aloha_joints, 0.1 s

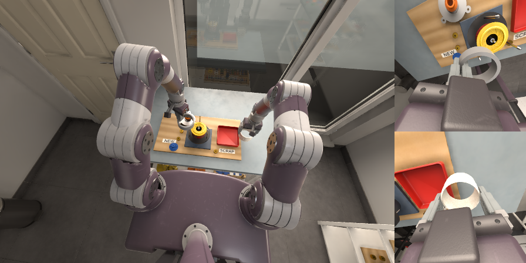R joints 7 48 29 79 0 24 -7, 482 -241 104, 0 0 -100, -1 -100 0, 84. L joints -5 29 20 100 -1 31 -24, 454 155 234, 1 1 -100, -50 -87 -1, 8. Torso joints 849. Base. Head 7 60. Camera 9 7 888, 49 6 -87, 12 -99 0
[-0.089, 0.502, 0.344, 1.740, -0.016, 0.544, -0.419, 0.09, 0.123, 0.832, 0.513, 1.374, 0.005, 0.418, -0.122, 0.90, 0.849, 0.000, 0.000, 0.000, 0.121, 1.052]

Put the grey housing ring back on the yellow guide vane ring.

[-0.206, 0.564, 0.316, 1.653, 0.000, 0.597, -0.315, 0.00, 0.123, 0.830, 0.513, 1.375, 0.006, 0.418, -0.123, 0.79, 0.849, 0.000, 0.000, 0.000, 0.121, 1.052]
